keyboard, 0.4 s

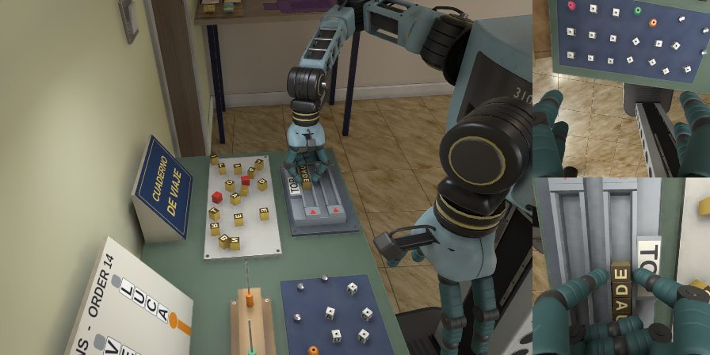R 79 580 752, 1 99 -14, -100 0 -7, 24, tips 19 -20 131, 19 20 131, -19 -19 81, -19 12 105. L 191 413 285, 0 100 0, -21 0 98, 112, tips 19 66 131, 19 -66 131, -19 -66 131, -19 66 131. Base. Camera 1504, -2 62 79, 100 3 0

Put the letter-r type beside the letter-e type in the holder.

R> a22 r9 s12 i1
